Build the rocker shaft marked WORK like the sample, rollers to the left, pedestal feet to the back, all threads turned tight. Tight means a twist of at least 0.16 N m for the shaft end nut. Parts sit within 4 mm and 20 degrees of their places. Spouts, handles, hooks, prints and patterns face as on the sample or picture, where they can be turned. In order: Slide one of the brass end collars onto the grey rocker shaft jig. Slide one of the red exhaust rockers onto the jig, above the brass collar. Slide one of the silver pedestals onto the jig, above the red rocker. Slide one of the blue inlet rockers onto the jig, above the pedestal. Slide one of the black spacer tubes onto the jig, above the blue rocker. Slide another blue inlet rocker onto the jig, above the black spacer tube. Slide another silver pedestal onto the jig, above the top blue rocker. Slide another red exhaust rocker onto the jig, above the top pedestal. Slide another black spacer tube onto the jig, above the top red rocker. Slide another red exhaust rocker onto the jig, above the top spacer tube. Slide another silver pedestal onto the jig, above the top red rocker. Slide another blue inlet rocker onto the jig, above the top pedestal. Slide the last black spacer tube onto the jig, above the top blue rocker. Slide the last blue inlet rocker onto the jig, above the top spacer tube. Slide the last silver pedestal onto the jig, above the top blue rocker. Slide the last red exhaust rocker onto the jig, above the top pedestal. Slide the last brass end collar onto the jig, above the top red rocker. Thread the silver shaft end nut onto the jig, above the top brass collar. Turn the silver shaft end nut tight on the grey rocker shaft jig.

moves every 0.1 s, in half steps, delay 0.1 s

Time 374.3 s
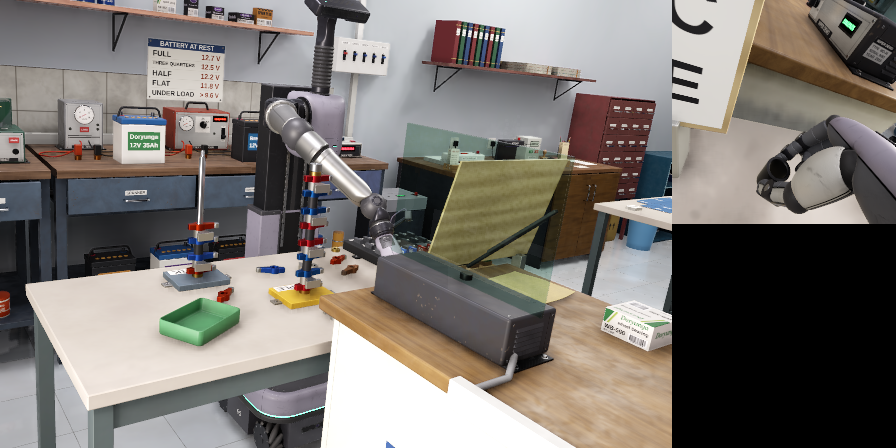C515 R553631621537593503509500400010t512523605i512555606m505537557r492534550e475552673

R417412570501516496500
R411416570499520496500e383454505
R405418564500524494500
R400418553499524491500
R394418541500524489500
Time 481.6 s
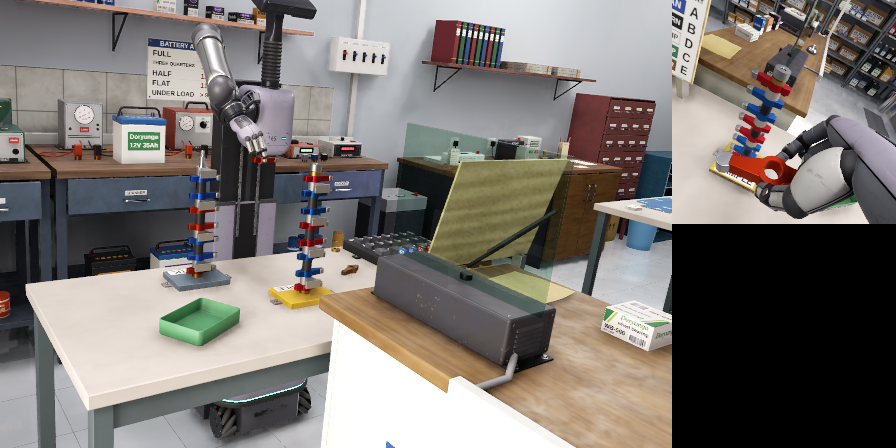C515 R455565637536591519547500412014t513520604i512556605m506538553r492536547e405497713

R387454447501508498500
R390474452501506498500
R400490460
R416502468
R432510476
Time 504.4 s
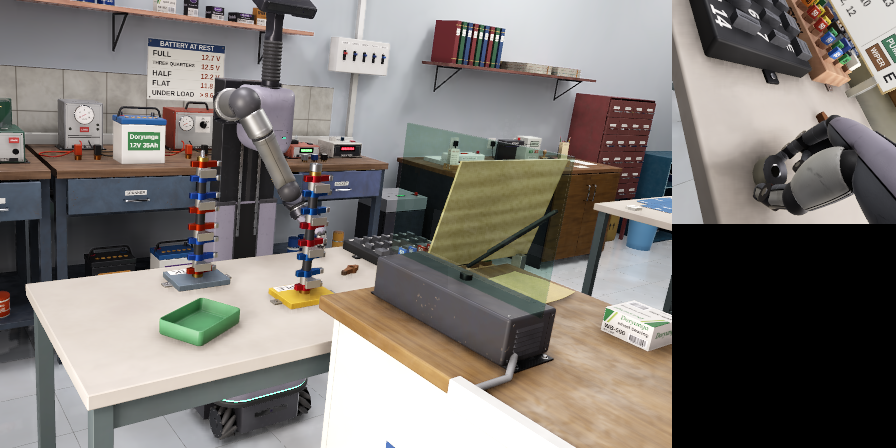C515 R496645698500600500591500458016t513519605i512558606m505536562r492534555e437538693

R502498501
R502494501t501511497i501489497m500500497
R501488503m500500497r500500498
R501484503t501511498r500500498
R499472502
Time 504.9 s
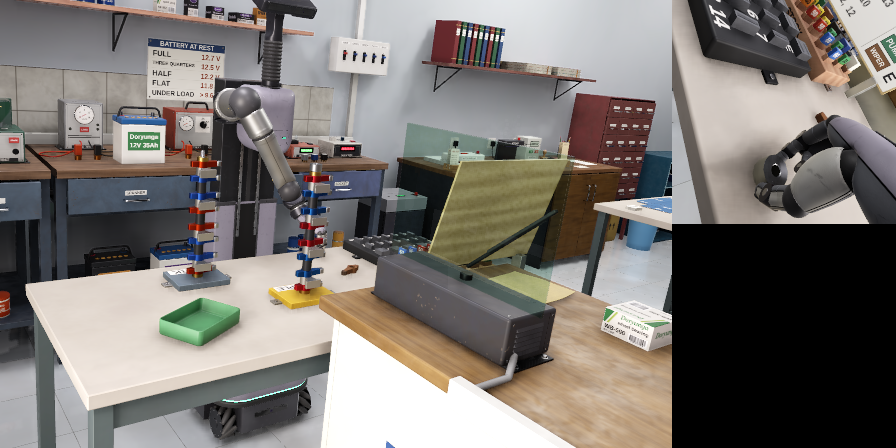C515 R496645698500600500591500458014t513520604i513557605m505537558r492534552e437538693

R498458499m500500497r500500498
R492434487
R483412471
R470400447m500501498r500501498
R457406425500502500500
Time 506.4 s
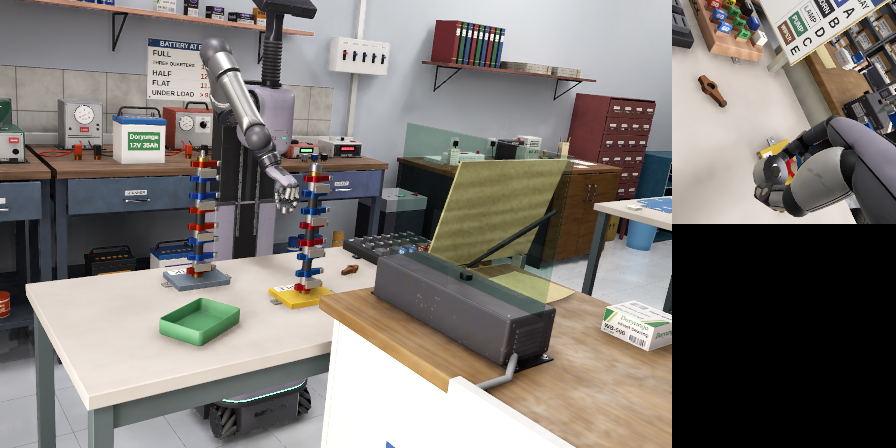C515 R473601654500600500587500450015t513520605i512557605m505538553r492536547e413507703

R456410410498508499500
R455408412497508501500
R452406415499508502500
R449406416499508502500
R446406419500508500500
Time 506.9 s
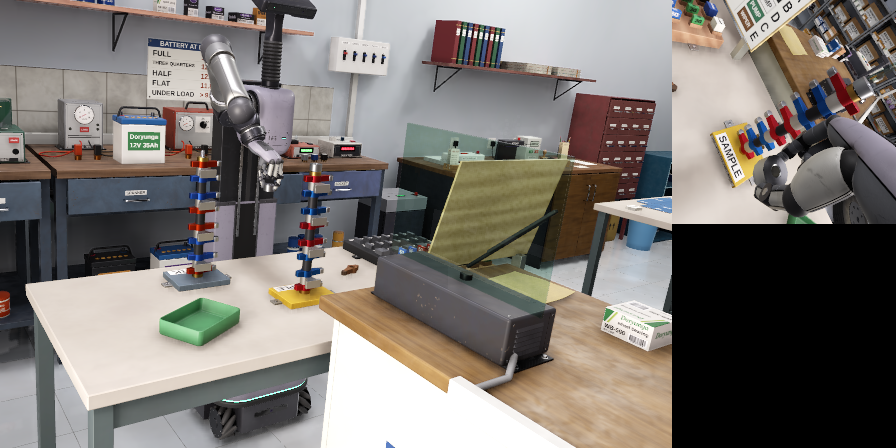C515 R463582634500600500584500445015t513520605i512557605m505538553r492536547e414504705

R439406423500508500500
R426410433500508500500
R414414444497510501500
R402426460497510501500
R389444479498508499500
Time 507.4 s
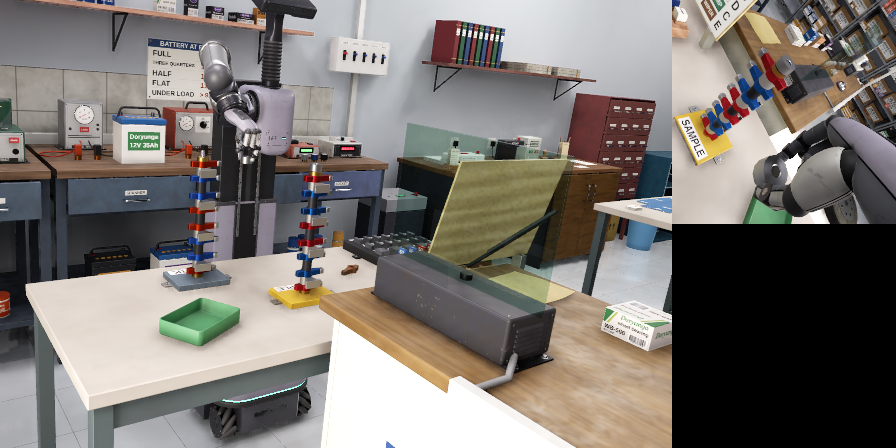C515 R448563618500600501580500440015t513520605i512557605m505538553r492536547e413509701

R386466497500506500500
R394486511500504500500
R411500517500504500500
R429508519
R452508515
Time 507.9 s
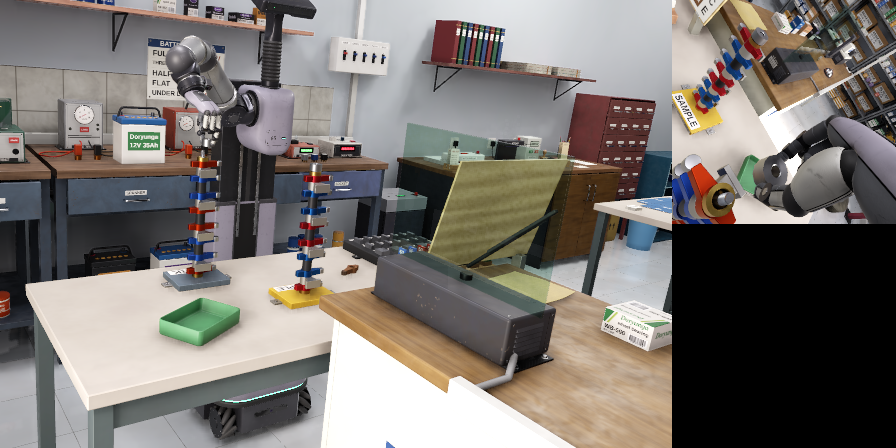C515 R425556616500600500577500437015t513520605i512557605m505538553r492536547e402509703

R475504510
hold
hold
R501498503
hold
hold
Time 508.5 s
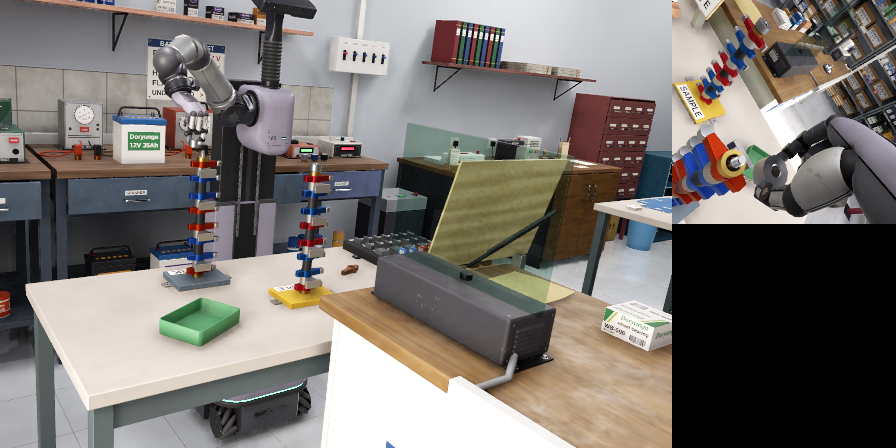C515 R419557618500600500577500436015t513520605i512557605m505538553r492536547e398509704

R504498506
R507498509
R509498512
R510500514
R510500514
R510500514
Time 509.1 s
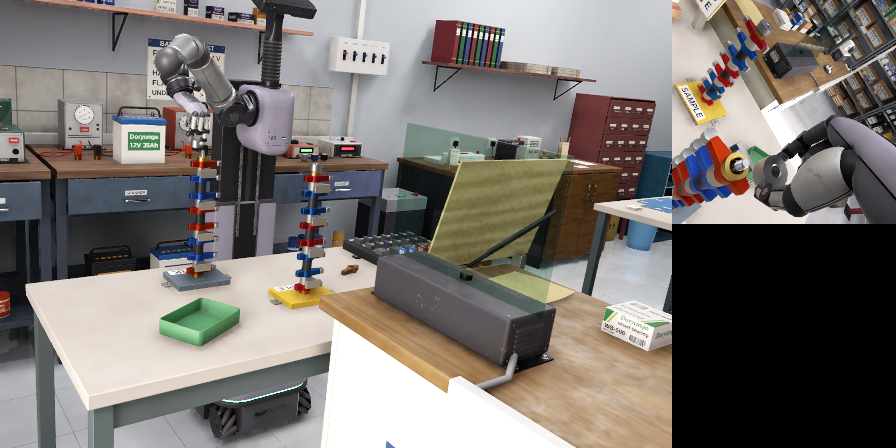C515 R420558619500600500577500436015t513520605i512557605m505538553r492536547e398507705

R510500512
R510502512
R510502512t500511497
R509502512
R509502512
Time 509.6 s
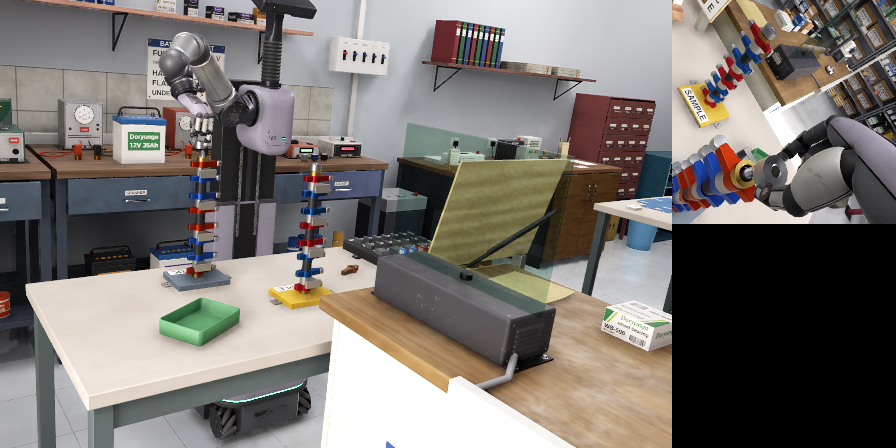C515 R422558621500600500577500436015t513520605i512557605m505538553r492536547e397505707

R507504511
R506506508
R502508505
R501510503
R501510503
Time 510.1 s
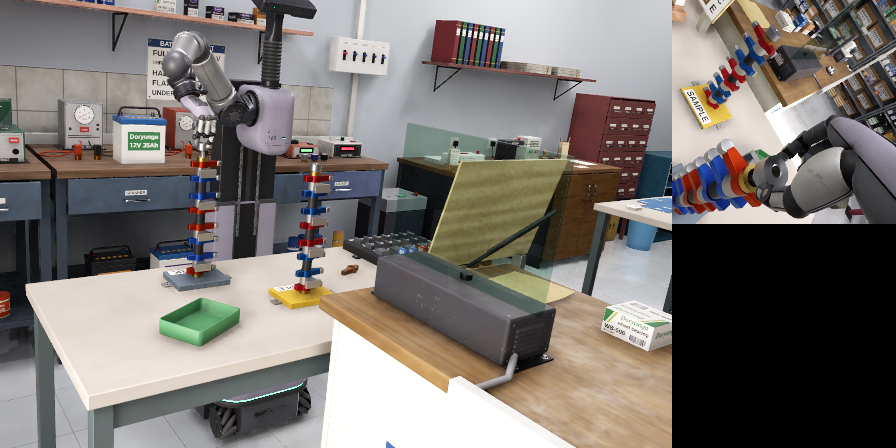C515 R423560622500600500577500436015t512520604i512557605m505538553r492536547e397504708

R501508503
R501506503
R501504503
R501504503
R501502503499500502500
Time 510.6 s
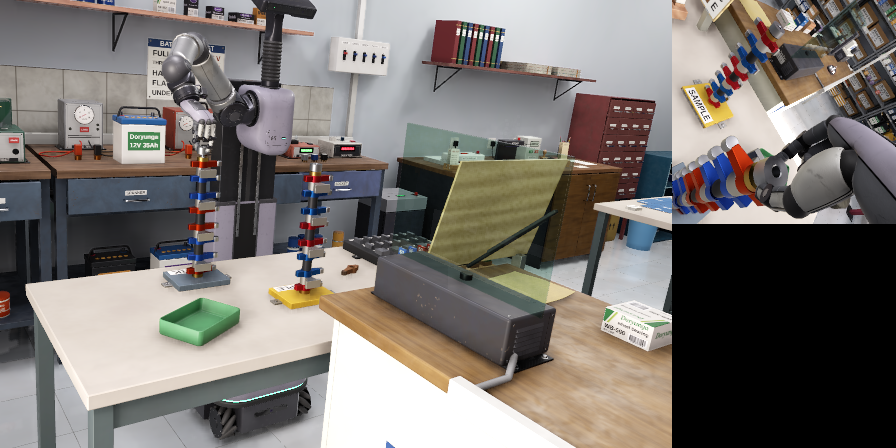C515 R423562622500600500577500436015t512520604i512557605m505538553r492536547e397505708

hold
hold
R503502503500538500500
R503502503500578500500
R501500503500606500500e602432543
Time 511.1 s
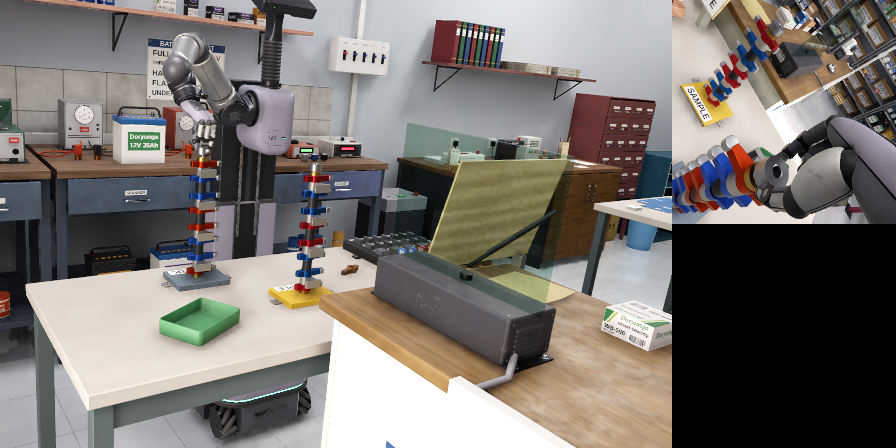C515 R423562622500600500574500433015t511519604i512556605m505538553r492536547e397504709

R501500503500616500500t504511498
R499502502500618500500
R499500502497612501500
R501500503497580501500
hold
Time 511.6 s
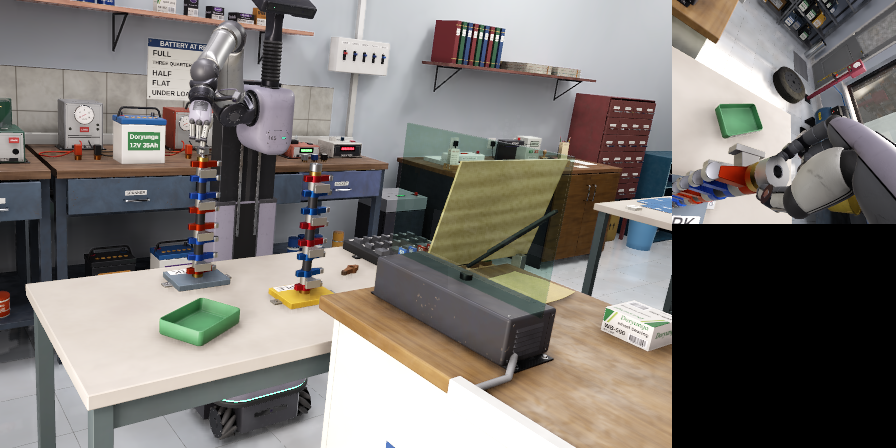C515 R423562622500600501502501400015t511520604i512557605m505538553r492536547e425494716

hold
R501500503500504500500
hold
R503500503
R499500510500494500500t502506499i501495499
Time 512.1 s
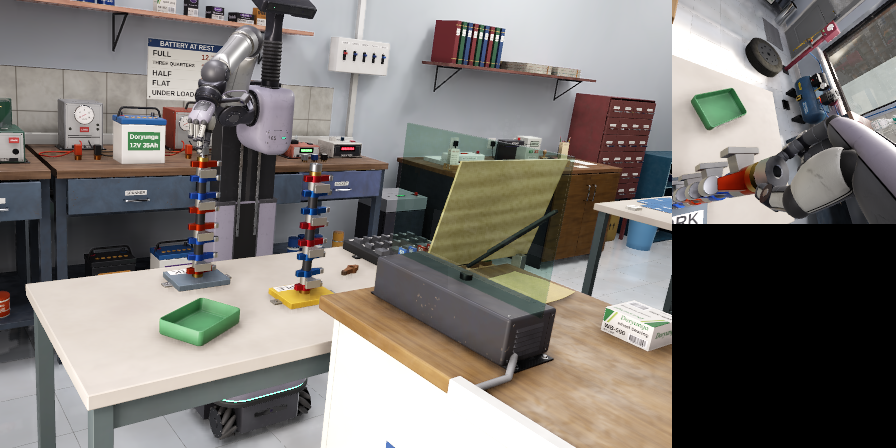C515 R423562622500600500483500401015t512520604i512557605m505538553r492536547e434496716

R494498521500482500500t501500500i500499500
R489496530500472500500t500498500i500501500
R483496534502466501500t499495500i500501500
R482498534502464501500t499494500i500499499
R484498533500464500500t500491500i501501499m500499502r500499502
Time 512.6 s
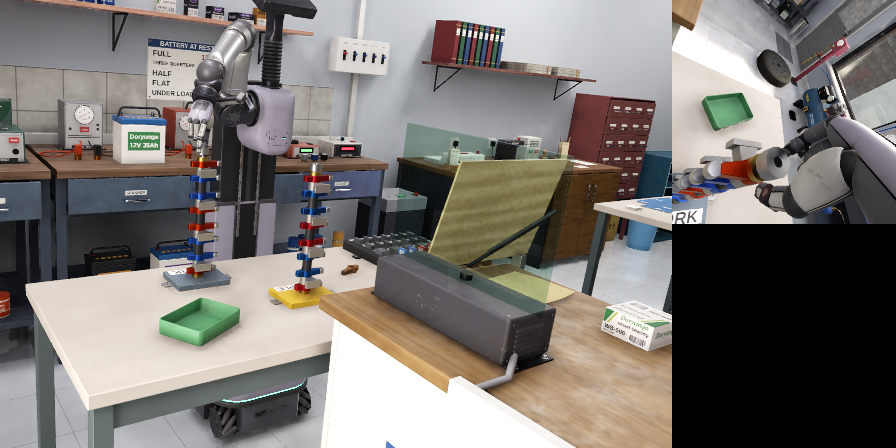C515 R422562625500600500496500400020t512519604i511566606m505538553r492536547e427492719

R490498528501462498500t501494500m500500505r500499504
R493498525500462500500t501496500i503496499m500499506r500499504
R496496522500462500500i503492500m500499506r500499505
R500496523500462500500i504488500m500500505r500499504
R506496524500462500500i504486501r500499504
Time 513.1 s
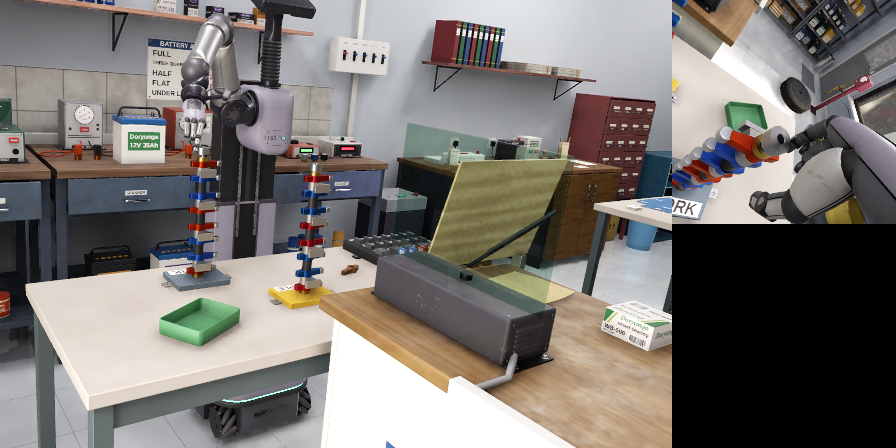C515 R418563629500600500523500403032t513511604i510576604m505536559r492534552e411490721

R513496522500460500500i505485501r500500502
R519496518500460500500i505487500
R521498507500460500500i504495500
R512502496502462501500i501500500
R505502493500462500500i498506501
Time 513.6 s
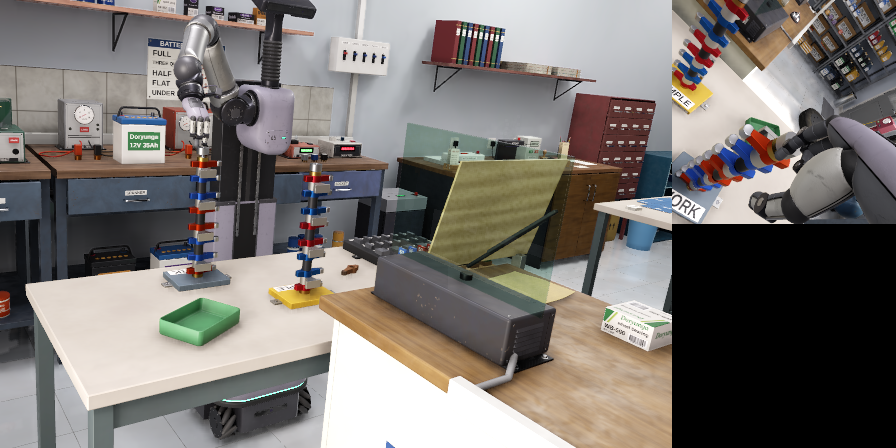C515 R419562633500600500548500412025t513511604i515560605m505537562r492534555e400492721

R505500493500462500500i499508501
R509500493500464500500i498510501
R512500485500466500500i498510500
R511500481500472500500i497508500
R507500479500480500500
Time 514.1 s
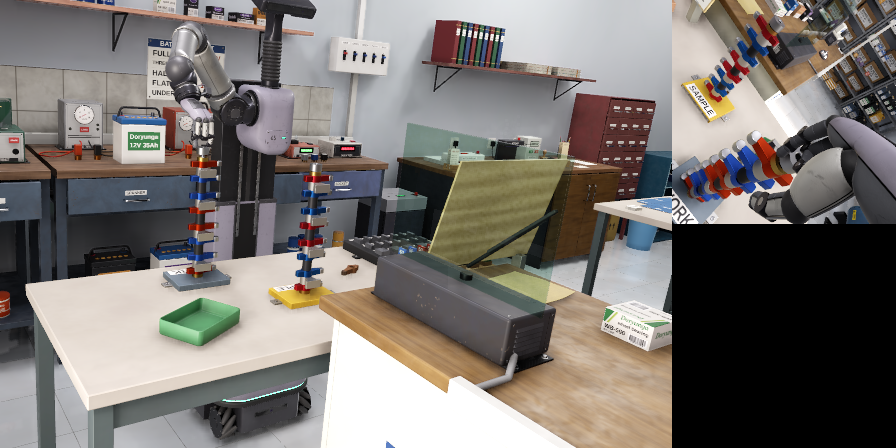C515 R421562631500600500570500429028t513511604i514566606m505537562r492534555e393498716

R503498480i497505499
R499498478
R495498477
R492498480i498499500
R488500487i500497500
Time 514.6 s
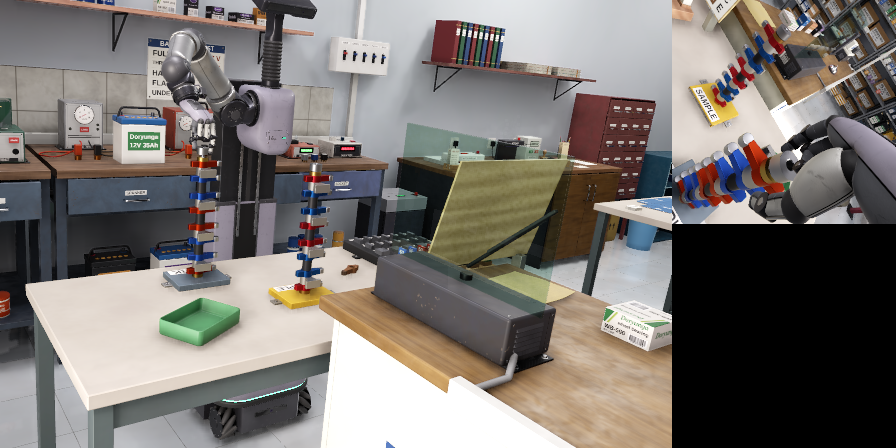C515 R421562627500600500577500436031t513511604i511573605m505537562r492534555e393503711

R486498493i500496501
R482498496i501495501
R480498501i501494501
R479498505i502492500
R481498512i502491500
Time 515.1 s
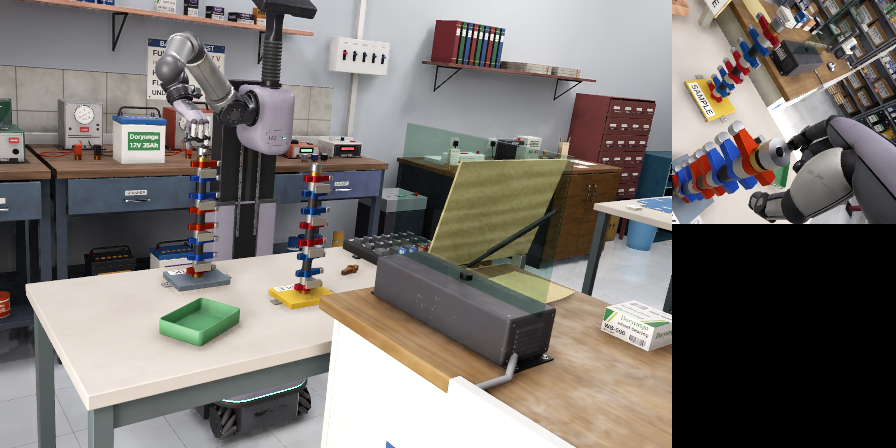C515 R418563624500600500576500435031t513511604i511573605m505537562r492534555e392505710

R482498519i502490500
R487498525i502489500
R494498530i503488500
R501496532i504487499
R509496533
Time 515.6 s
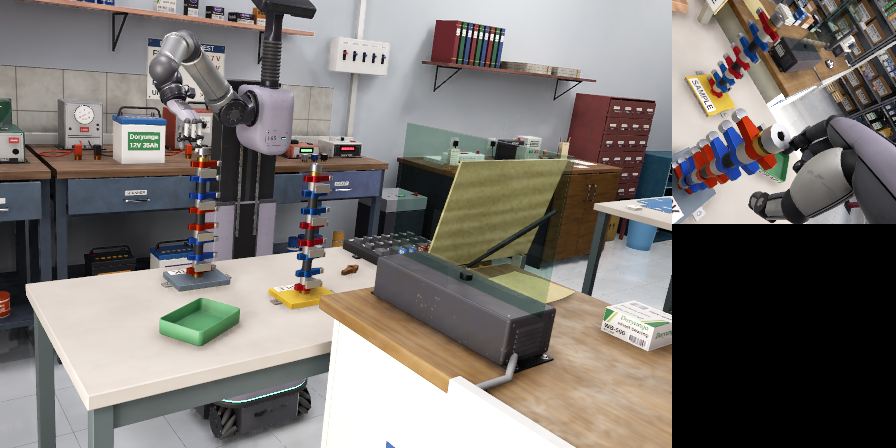C515 R414563625500600500576500435030t513511604i511570605m505537562r492534555e390503712

R518496532
R523496525
R521500512i501503501
R519502505i500505501
R521502501i499508502
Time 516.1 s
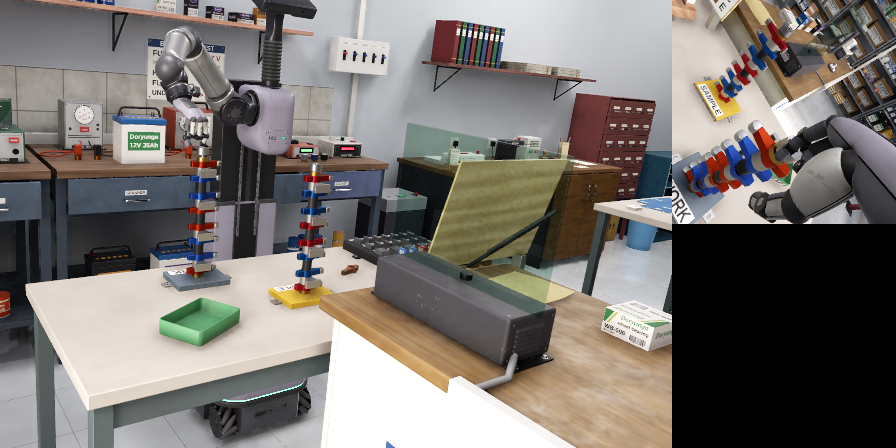C515 R417562631500600500576500435024t513511604i514558604m505537562r492534555e389501715

R522500497i498510501
R520500490i498510501
R518500485i498509500
R515500482i498507500
R509500480
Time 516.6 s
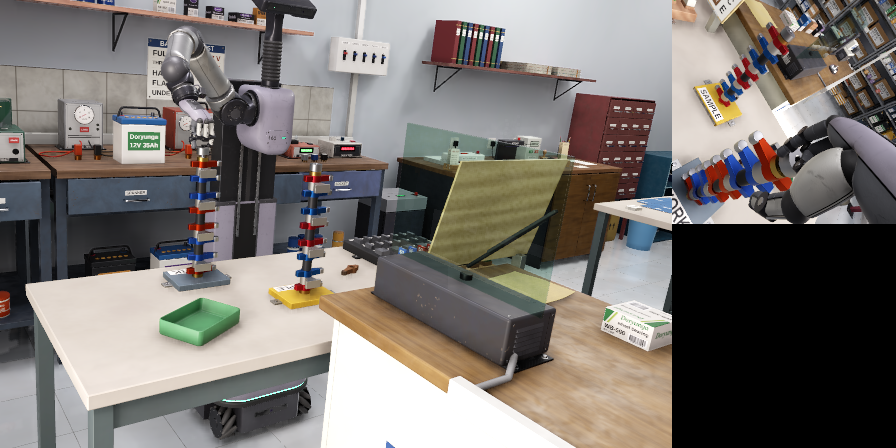C515 R421563630500600500576500436028t513511604i514567606m505537562r492534555e391501714

R510498472
R514500462500500500500
R515498465i499499499
R512498479i500497500
Ri501496500
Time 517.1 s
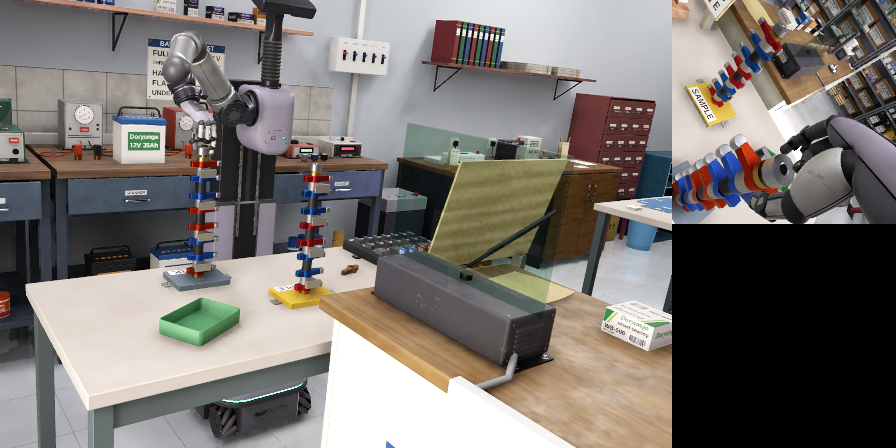C515 R423563624500600501577501436031t513511604i512572605m505537562r492534555e395504709

hold
hold
hold
R485498507
R469496510
